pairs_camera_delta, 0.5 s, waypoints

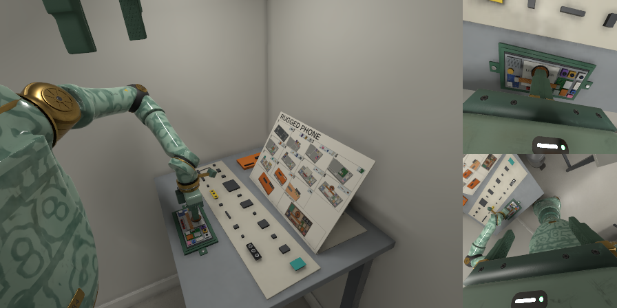R -121 -125 247, 8 86 50, -5 50 -86, 110. L -120 206 806, 8 87 49, 39 43 -82, 0. Base. Camera 603, -8 -86 -50

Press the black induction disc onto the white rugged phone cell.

R: position x=+2 y=-1 z=+1 rotation rx=+0.0 ry=+0.1 rz=+0.0 | L: position x=+3 y=-8 z=-7 rotation rx=-0.1 ry=+0.0 rz=+0.1 grip=+36 | base forward=+0 left=+0 turn_left=+0.0
